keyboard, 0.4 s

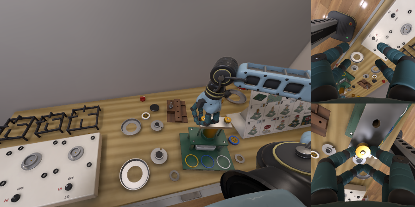R 180 438 331, -7 100 -4, 43 0 -90, 19, tips 18 -18 130, 19 17 131, -19 6 126, -19 -6 126. L -331 244 24, 0 100 0, -74 0 67, 49, tips 19 33 131, 19 -33 131, -19 -33 131, -19 33 131. Base. Head -29 46. Camera 668, 0 72 70, 100 0 0

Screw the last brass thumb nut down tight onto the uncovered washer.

R> a1 w3 e11 x15 thumb 0 3 -1 index 0 -3 -2 middle 0 -4 -2 ring 0 3 -2
